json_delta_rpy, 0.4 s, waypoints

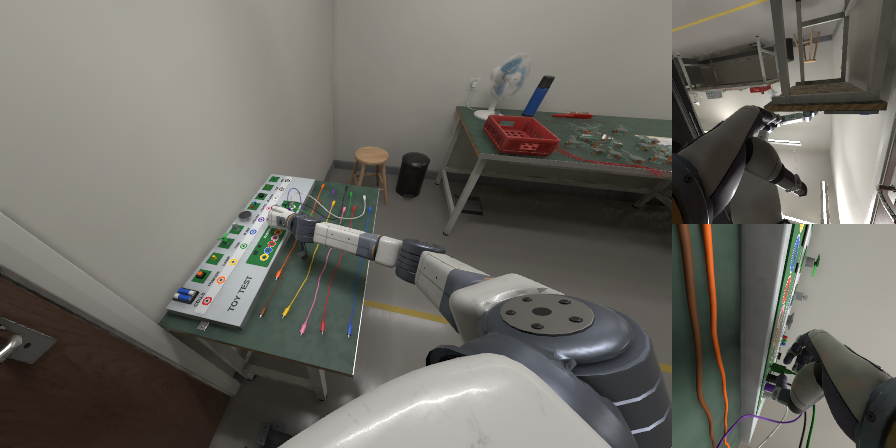R 765 -178 804, 81 -39 -44, 45 89 5, 8, tips 18 30 107, 18 64 108, 6 43 74, -10 40 65, -21 39 59. L 92 277 676, 68 -20 70, -24 85 47, 96, tips 15 12 123, 21 -106 124, 4 -106 125, -13 -107 122, -28 -104 102. Base. Head -30 44. Camera 121 -41 1375, 62 -35 -70, -50 -87 0

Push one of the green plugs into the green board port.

{"right": {"position": {"x": 0.0, "y": 0.1, "z": 0.0}, "grip": 0.01, "thumb": {"thumb_x": -0.1, "thumb_y": 2.6, "thumb_z": 0.1}, "index": {"index_x": 1.0, "index_y": -7.4, "index_z": 0.1}, "middle": {"middle_x": 0.0, "middle_y": -0.3, "middle_z": -0.5}, "ring": {"ring_x": 0.0, "ring_y": 0.5, "ring_z": 0.4}, "little": {"little_x": 0.2, "little_y": 0.0, "little_z": 0.1}}, "left": {"position": {"x": -0.3, "y": 0.2, "z": 0.1}}, "head": {"pan": 0.1, "tilt": 0.0}}
